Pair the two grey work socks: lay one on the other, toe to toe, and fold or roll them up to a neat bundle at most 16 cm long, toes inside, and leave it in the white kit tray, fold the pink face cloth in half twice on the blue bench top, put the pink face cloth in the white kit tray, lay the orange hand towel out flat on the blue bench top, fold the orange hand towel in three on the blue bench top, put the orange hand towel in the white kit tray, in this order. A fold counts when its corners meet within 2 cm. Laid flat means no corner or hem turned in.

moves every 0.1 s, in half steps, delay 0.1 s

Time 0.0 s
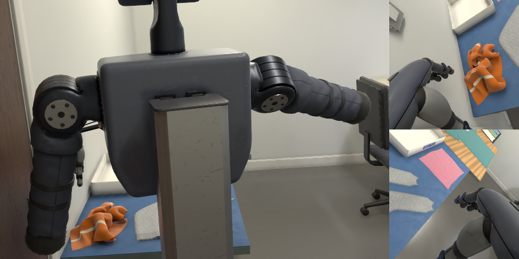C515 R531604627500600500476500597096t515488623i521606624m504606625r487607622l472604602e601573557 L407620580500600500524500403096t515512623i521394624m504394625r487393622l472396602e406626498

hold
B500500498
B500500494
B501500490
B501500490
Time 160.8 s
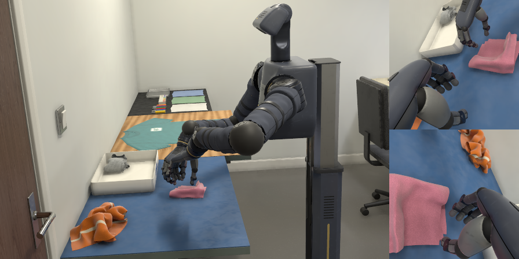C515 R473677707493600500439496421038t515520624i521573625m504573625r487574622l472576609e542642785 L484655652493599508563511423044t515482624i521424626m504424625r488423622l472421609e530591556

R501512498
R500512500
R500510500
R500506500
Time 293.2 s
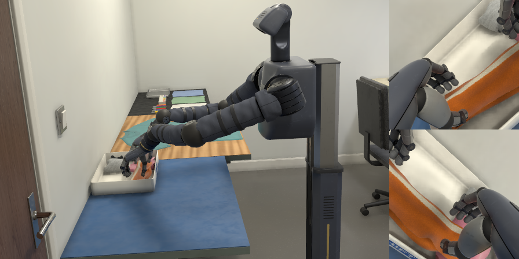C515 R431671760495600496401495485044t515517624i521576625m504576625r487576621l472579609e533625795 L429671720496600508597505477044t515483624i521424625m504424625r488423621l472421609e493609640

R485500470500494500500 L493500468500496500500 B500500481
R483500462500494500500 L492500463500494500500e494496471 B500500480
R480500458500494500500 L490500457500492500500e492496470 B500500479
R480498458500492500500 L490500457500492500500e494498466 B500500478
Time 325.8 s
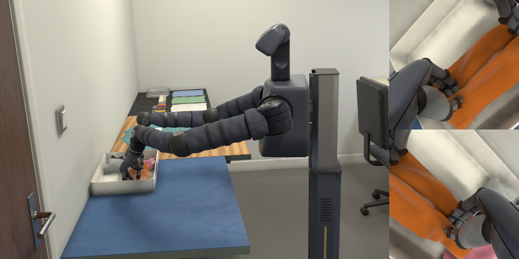C515 R427677757530595501406530485001t517539624i521556626m504554625r487549622l472551609e513629776 L428678717528596502594472483002t518459622i521441625m504442624r487445622l472444609e482619644

R494470499 L498482499
R494470499 L498484499500502500500
R496474500 L497486498
hold
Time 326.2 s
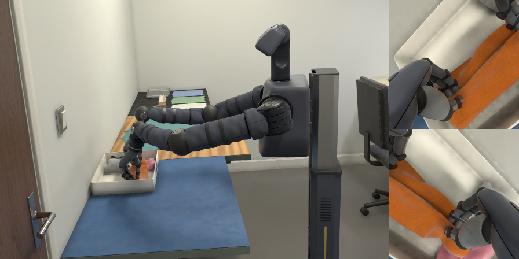C515 R426671757530595501406530485001t517539624i521556626m504554625r487549622l472551609e512626775 L428675717528596501594472482002t518459622i521441625m504442624r487445622l472444609e482617644

R500496500
hold
R500500500499500502500
hold
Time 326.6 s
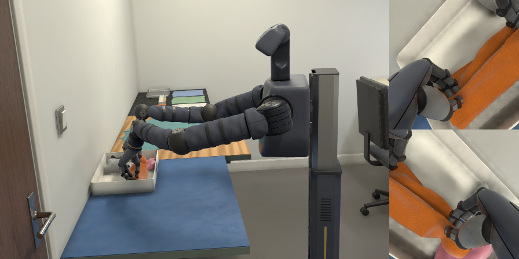C515 R426670757529596501406529485001t517539624i521556626m504554625r487549622l472551609e512626775 L427674717528596501594472482002t518459622i521441625m504442624r487445622l472444609e482617644

R502500501
hold
hold
hold
R498506499499500506500 L499504502500500507500
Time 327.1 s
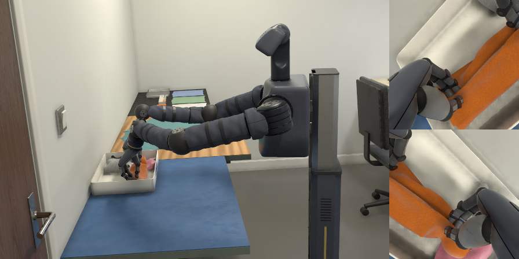C515 R426670757529596501406529485001t517539624i521556626m504554625r487549622l472551609e512626776 L427674717528596501594472482002t518459622i521441625m504442624r487445622l472444609e482617644

R497514501498500515500 L497508501503498515500
R499522502497500521500 L498512499505498519500
R499526502498498524500 L497516498506500522500
R498528499497500521500 L498518499504500521500
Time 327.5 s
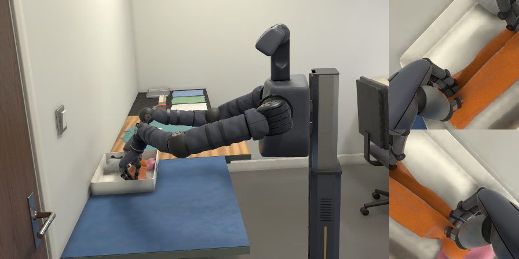C515 R425674757515599499402515484001t517539624i521556626m504554625r487549622l472551609e518633780 L426677717515599504597486482002t518459622i521441625m504442624r487445622l472444609e482620639

R500526500496500519500 L498516499503500518500
R503524499497500517500 L500514500504500516500
R503520499498500515500 L500514500504500514500
R503512499 L502508501502500508500
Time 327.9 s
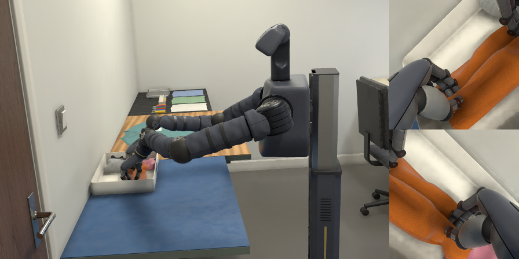C515 R424679757502600497401501483001t517539624i521556626m504554625r487549622l472551609e524639783 L425680717502600507598499482002t518459622i521441625m504442624r487445622l472444609e483623636

R502506501499500502500
hold
L498502499
R500502500
hold
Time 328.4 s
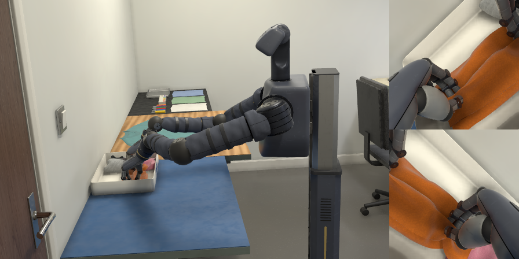C515 R424680757501600497401500484001t517539624i521556626m504554625r487549622l472551609e524639784 L425680717501600507598500482002t518459622i521441625m504442624r487445622l472444609e483623635

Rt499514495i499490496m501497498r500501500l500501500 Lt499492497l500499500
Rt499504498i500499499m500504500r499509501l498508501 Lt498501500i500500499m500497500r500494500l500493501
Rt498488501i500512500m500513501r500516501l497518501 Lt498515502i500490500m500488501r500489500l500484501
Rt498479501i500515500m500516500r499524500l500523500 Lt498522503i500484501m500483501r501484500l500482500
Rt498477501i500519499m500514500r501519500 Lt499521502i500485501r501489500l501489499
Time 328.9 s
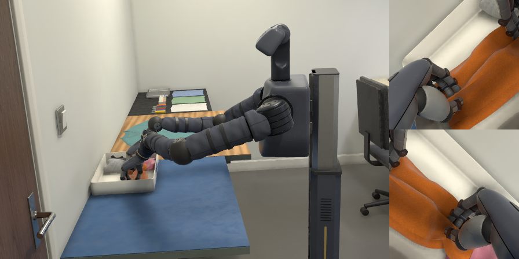C515 R424680757501600497401501484019t516531624i521565626m504565625r487563623l470567610e524639783 L425681717501600507598500482023t516470624i521433625m504432625r487435622l472430610e483623635

Ri500511500m500511500r501511499l501509499 Lt499512501r500490500l501492499
Rt499495500i500505500r501505499l501505499 Lr500494500
Rl501503500 Lt500501500
Rt500501500 Lr500498500
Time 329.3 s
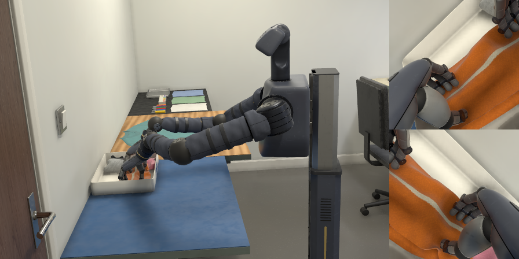C515 R424680757501600497401501484043t515517624i521575626m504575625r488575621l472578609e524639783 L425681717501600507598500482042t515482625i521425625m504425625r488425622l473422609e483623635

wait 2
R500500500 L500502500
hold
R500502500
L500502500
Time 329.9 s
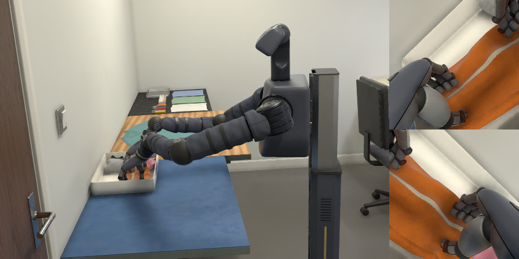C515 R424680757501600497401501484043t515518624i521575626m504575625r488576621l473578609e524640783 L425681717501600507598500482042t515482624i521425625m504425625r488424622l473422609e483623636

hold
L502502501
L502502501
hold
R500502500 L500502500
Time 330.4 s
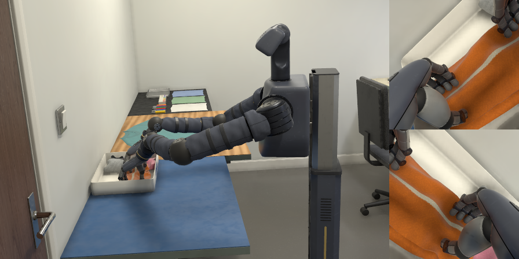C515 R424680757501600497401501484042t515518624i521575626m504575625r488576621l473578609e524640783 L425681717501600507598500482042t515482624i521425625m504425625r488424622l473422609e483624636

L500504500
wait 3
Rt500494500i500506500m500506500r500506500l500506500 Lt500506500i500494500m500494500r500494500l500494500
Rt500492500i500507500m500507500r500507500 Lt500511500i500491500m500491500r500491500
R498500499t500491500l500506500 Lt500512500
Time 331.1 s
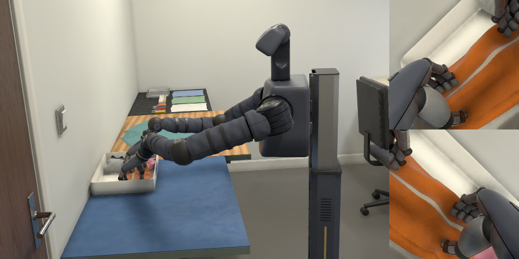C515 R424681757501600497401501483047t515516624i521578626m504578625r488578621l472581610e524640783 L425682717501600507598500482047t515484624i521422625m504422625r488422622l473419610e483624636

Rt500493500 Lt500510500l500495500
R497500501t500495500 L498502499t500507500m500498500
R497500501
hold
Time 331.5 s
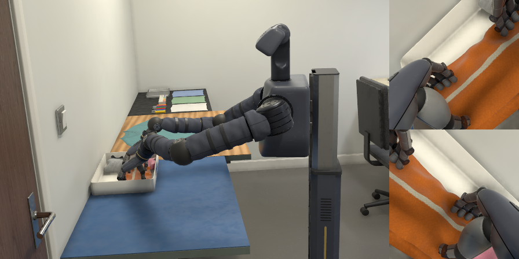C515 R424681757501600497401501483059t515509624i521582626m504582625r488582621l472585609e524639783 L425682717501600507598500482063t515494624i521416625m504416625r488416622l472413610e483624636

R498502499t500499500 L499502502t500499500i500501500m500501500r500504500l500504500
R497502501t500501500 Lt500490500i500504500m500503500r500506500l500507500
R497500501 Lt501483499i500508499m500504499
Rt500502500m500501500 Lt501480498i500509499m500505499
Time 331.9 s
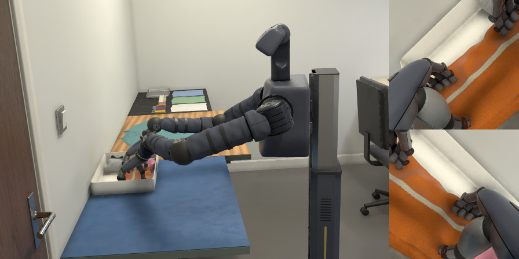C515 R424681757501600497401501484059t515509624i521582626m504582625r488582621l472585609e524639783 L425682717501600507598500482058t515491625i521418625m504418625r488420622l473418610e483624636

Rt500502500 L498504499t501486499i500508500m500505500r500504500l500504500
Rt500502500 Lt500495499m500506500r500507500l500506500
Lt500499500i500503500m500506500r500508500l500508500
Lt500499500i500504500m500506500r500507500l500507500
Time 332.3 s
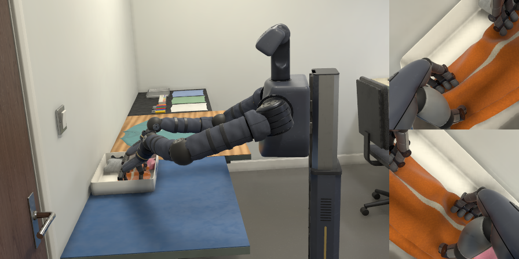C515 R423681757501600497401501484057t515511624i521582626m504582625r488583621l472585609e524639783 L425682717501600507598500482035t516476623i521427625m504424625r488426622l473424610e483624636

R500500500 L500500500t499500501i500502500r500505500
R500496500 L500496500498500499500t499501500l500503500
R500490500 L498492499498500496500t499501500i500501500m500502500r500503500l500503500
R500486500 L499488502t500501500r500503500l500503500
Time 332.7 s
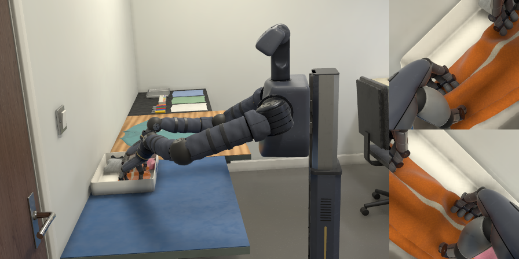C515 R423680757501600497401501483057t515511624i521582626m504583625r488583621l472585609e523639783 L425681717502600506598499482032t515476624i521430625m504429625r488432622l472430610e483623637

R500482500 L500480500
R499468502502500501500 L500466500499502502500t500508501i500492500m500492500r500490500l500488500
R500452504501498505500 L498452496499502506500t500514501i500485501m500486501r500482500l500484500
R500462504 L498462496500500507500
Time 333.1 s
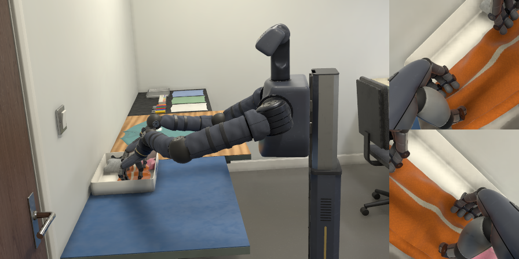C515 R423674757500600497401500483057t515511624i521582626m504583625r488583621l472585609e523637784 L425676717502600506598499481039t515480624i521427625m504426625r488429622l472426610e482620636

R501486503501498503500 L499484497i500492500r500490499l501493499
Ll500495499
hold
R500496500 L500496500l500498500
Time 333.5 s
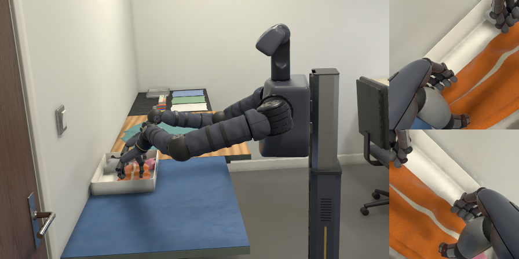C515 R423671758498600498402498482057t515511624i521582626m504583625r488583621l472585609e523637785 L424672717499600506598502481060t515491625i521416625m504416626r488416621l473414609e482620635

R501480503499498502500 L501478498501500503500
R498462511500496504500 L499460495499500506500
R495452532499488509500 L490452485496504511500
R492452553500480512500 L483452474496506514500
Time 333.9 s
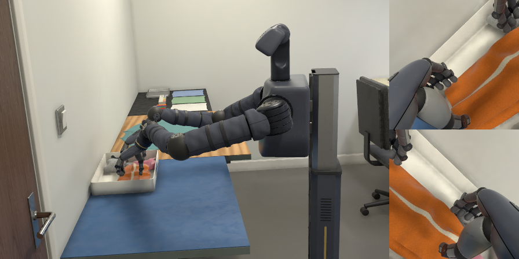C515 R423665759496600497402495479057t515511624i521582626m504583625r488583621l472585609e524634787 L424666716496600505598505481060t515491625i521415625m504416626r488415621l473413609e481617633

R490460568498476511500 L478458462498506515500
R491470576498474511500 L479468457498508515500
R490478580497474510500 L481480454500508512500e501490452
R491488583496476507500 L482490452501506510500e503494451
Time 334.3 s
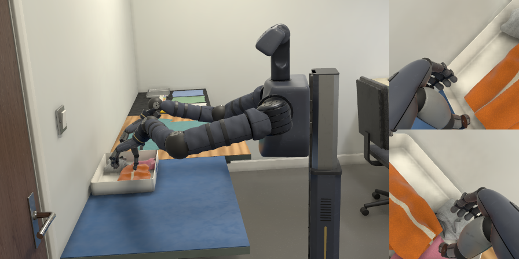C515 R420657775488599495409487462057t515511624i521582626m504583625r488583621l472585609e524629792 L419658708485599504596516475060t515491625i521415625m504416626r488415621l473413609e480614623

R494492570499478506500 L485494459502506508500e505496456
R496496554500482504500 L489498468
R498498531 L492498482502502501500
hold
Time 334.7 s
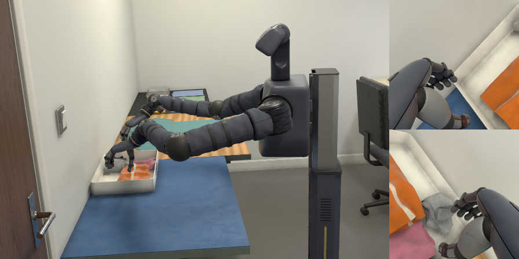C515 R419656789485598491416483449057t515511624i521582626m504583625r488583621l472585609e521623791 L416657699480598506594520472060t515491625i521415625m504416626r488415621l473413609e481613615

hold
R500500500500500500500
hold
hold
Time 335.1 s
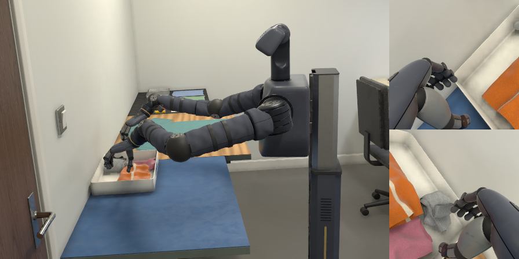C515 R419656789485599491416483449057t515511624i521582626m504583625r488583621l472585609e520623791 L415657699480598506594521472060t515491625i521415625m504416626r488415621l473413609e481614615

R504500481503508499500t500504500i500496500m500496500r500496500l500497500
R511504462504516498500t500509500m500498500l500496500
R516508442506524494500t500503500i500497500m500497500r500497500l500498500
R517512427507530495500t500510499i500495499m500497499l500499500
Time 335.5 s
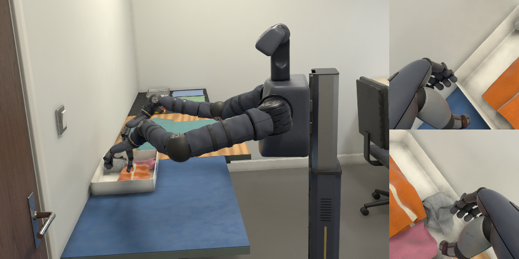C515 R421657782487599495410486458048t515517624i521579626m504580625r488579621l472582610e525628793 L415657700480598506594521472060t515491625i521415625m504416626r488415621l473413609e481614615

R519522421509532493500t500499500i500499500m500498500
R519530421507530492500t500498500
R517540424507526492500i500502500
R514548432508522491500
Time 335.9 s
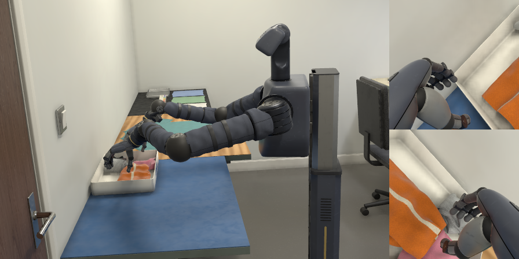C515 R425663765492600504403493479047t515516624i521578625m504578625r488579621l472582610e527635791 L415657699480598506594521472060t515491625i521415625m504416626r488415621l473413609e481614615

R512546444507518492500
R508540458506512494500
R504534477502506497500
R503530490501504498500
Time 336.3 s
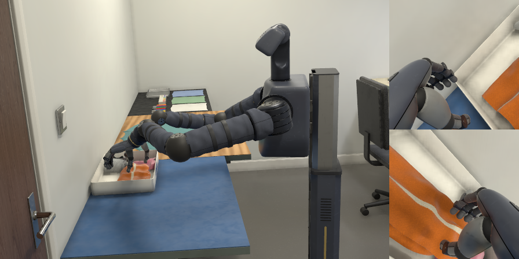C515 R427672756497600508401498488048t515515624i521578625m504578625r488579621l472582610e525639785 L415657699480598506594521472060t515491625i521415625m504416626r488415621l473413609e481614615

R502530497
R501530498
R500530500
R500528500
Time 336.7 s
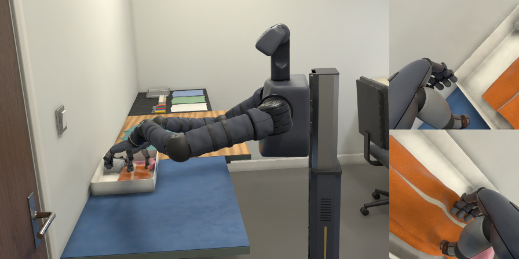C515 R427679755497600509401498489048t515515624i521578625m504578625r488579621l472582610e526641784 L415657699480598506594521472060t515491625i521415625m504416626r488415621l473413609e481614615

R500516500
hold
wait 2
R500502500
R500504500
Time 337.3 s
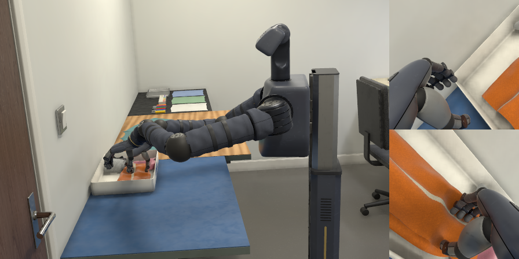C515 R427681755497600509401498489048t515515624i521578625m504578625r488579621l472582610e527642784 L415657699480598506594521472060t515491625i521415625m504416626r488415621l473413609e481614615

R500504500
R500504500
R500504500
R500506500
Ri500500501
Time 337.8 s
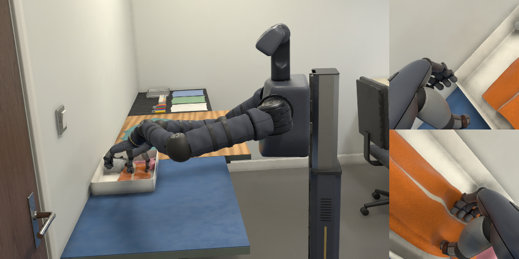C515 R427682755497600509401498489048t515515624i521578625m504578625r488579621l472582610e527642783 L416657699480598506594521472060t515491625i521415625m504416626r488415621l473413609e481614615

hold
hold
R502506501t500508500i500492500m500492500r500492500l500493500
R504506500t500512500i500487499m500488500r500488500l500490500
R506506501i500491499m500488500r500488500l500490500
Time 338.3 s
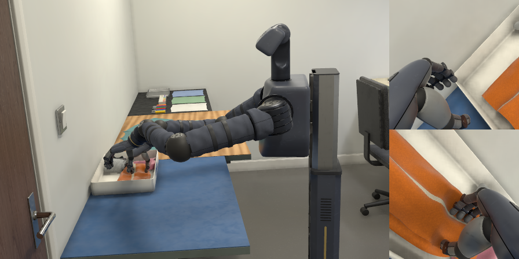C515 R427682755497600509401498489038t514520624i521572626m504572625r488573621l472576610e527642784 L416657699480598506594521472060t515491625i521415625m504416626r488415621l473413609e481614615

R505508503t501506500i500493500m500495500r500495500l500497500
R505508503t501504500m500497500r500497500l500496500
R506510501t501504500i500497500m500499500
R506510501t501502500i500497499r500496500l500493500
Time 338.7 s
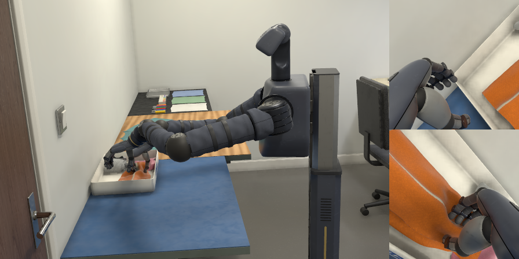C515 R428682755497600509401498489026t514526624i521567626m504566625r488566621l472570610e528643784 L416657699480598506594521472060t515491625i521415625m504416626r488415621l473413609e481614615

R505510503t501508498i500493498m500496499r500493500l500492500
R505510503t502514496i499490497m500495498l500493500
R508510502
Rt502509498i500495499r500498500
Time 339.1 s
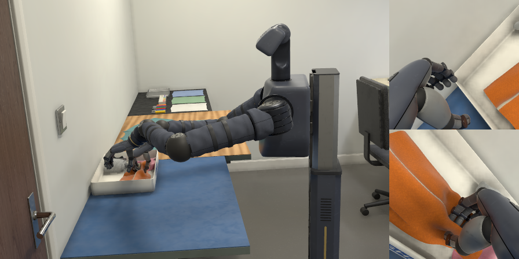C515 R429682756497600509401498489012t515534622i521561624m504562624r488560621l472562610e529643785 L416657699480598506594521472060t515491625i521415625m504416626r488415621l473413609e481614615

Rt501504500i500497500r500498500l500499500
R502508501t501501500i500498500m500499500l500499500
Rt500499501m500499501r500498500l500498500
Rt500498501r500498500
Rt501501500i500497500m500498500l500498500
R503510502t501507498i500494499m500497499r500498500
R505512503t502512496i500492498m500496499
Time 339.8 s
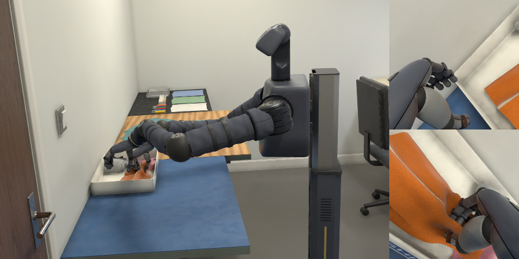C515 R430682756496600509401497489012t515534623i521560625m504561625r488557622l472558610e529643785 L416657699480598506594521472060t515491625i521415625m504416626r488415621l473413609e481614615

Rt502512496i500492497m500495499r500498500l500499500
R506512501i500492497
R508512502t501511497l500499500
Ri499492498r500498500
